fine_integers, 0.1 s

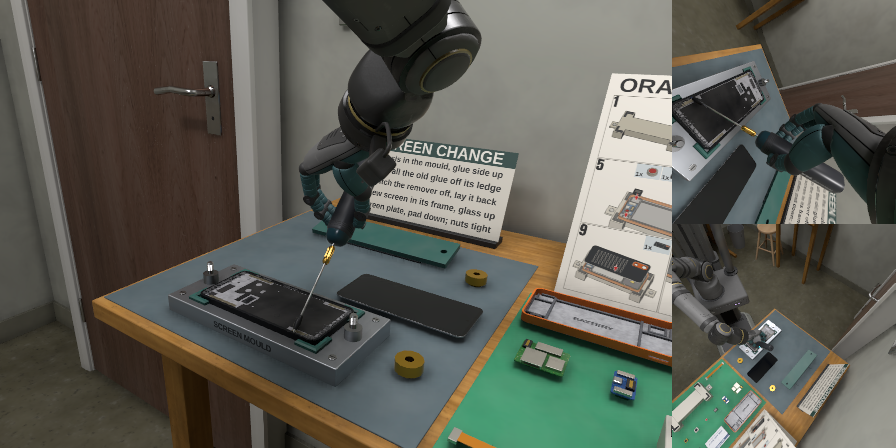R 529 124 119, 38 16 -91, -38 92 0, 21, tips 12 22 104, 19 55 105, 6 55 106. Base. Camera 255 -271 286, 52 78 -34, 83 -55 2
52865,12423,11865,-5332,26743,1129,2088,1165,2173,10413,1873,5496,10514,588,5546,10551,0,0,0

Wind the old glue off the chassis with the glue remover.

52908,12152,11923,-5329,26739,1137,594,1377,3849,9915,1790,4681,10299,536,4728,10236,15,-5,0
